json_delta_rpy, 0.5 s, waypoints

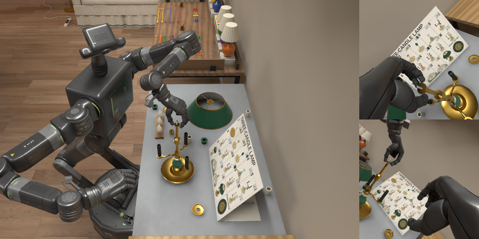R 323 -373 341, 36 54 -76, 42 64 65, 28, tips 15 17 124, 15 76 126, 7 44 74, -10 41 66, -21 39 59. L 373 -34 339, 0 0 -100, -99 -12 -1, 25, tips 15 -27 124, 24 -67 126, 6 -67 125, -10 -40 66, -21 -39 59. Base. Camera 681 -864 1197, -24 69 -69, 94 33 0

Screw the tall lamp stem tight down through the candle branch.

{"right": {"position": {"x": 0.4, "y": -0.9, "z": -0.4}, "grip": 0.28, "thumb": {"thumb_x": 0.8, "thumb_y": 0.7, "thumb_z": 0.0}, "index": {"index_x": -0.1, "index_y": 0.1, "index_z": 0.0}, "middle": {"middle_x": 0.0, "middle_y": -0.4, "middle_z": -0.7}, "ring": {"ring_x": 0.0, "ring_y": 0.0, "ring_z": 0.1}, "little": {"little_x": 0.3, "little_y": 0.0, "little_z": 0.1}}, "left": {"position": {"x": -0.5, "y": -0.4, "z": 0.0}, "rotation": {"roll": -0.1, "pitch": 0.4, "yaw": -22.9}, "grip": 0.03, "thumb": {"thumb_x": 1.1, "thumb_y": -11.9, "thumb_z": -2.7}, "index": {"index_x": -0.8, "index_y": 8.4, "index_z": -1.7}, "middle": {"middle_x": 0.0, "middle_y": 7.3, "middle_z": -1.6}, "ring": {"ring_x": 0.0, "ring_y": 0.0, "ring_z": -1.5}, "little": {"little_x": 0.1, "little_y": 0.0, "little_z": -0.9}}, "base": {"forward": 0.1, "left": 0.0, "turn_left": 0.0}}
